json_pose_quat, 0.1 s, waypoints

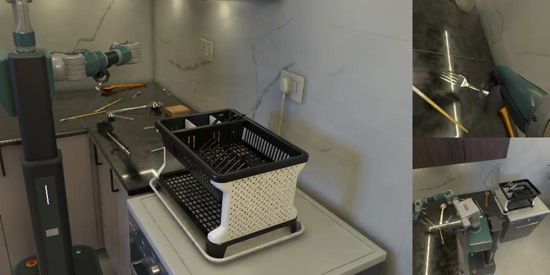R 632 -374 113, 8 -4 -100, 58 81 1, 0, tips 17 35 107, 19 53 107, 6 44 64, -10 43 57, -22 42 52. Base. Camera -1559 2 761, 82 -40 -41, -42 -91 4
{"arm": {"position": [0.632, -0.374, 0.113], "rotation": [0.044, 0.305, 0.951, -0.008], "gripper": 0.000, "thumb": [0.017, 0.035, 0.107], "index": [0.019, 0.053, 0.107], "middle": [0.006, 0.044, 0.064], "ring": [-0.010, 0.043, 0.057], "little": [-0.022, 0.042, 0.052]}, "base": [0.000, 0.000, 0.000]}

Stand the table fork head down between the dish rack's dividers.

{"arm": {"position": [0.633, -0.373, 0.115], "rotation": [0.045, 0.301, 0.953, -0.010], "gripper": 0.001, "thumb": [0.018, 0.039, 0.105], "index": [0.019, 0.051, 0.106], "ring": [-0.010, 0.042, 0.057], "little": [-0.021, 0.041, 0.052]}, "base": [0.000, 0.000, 0.001]}
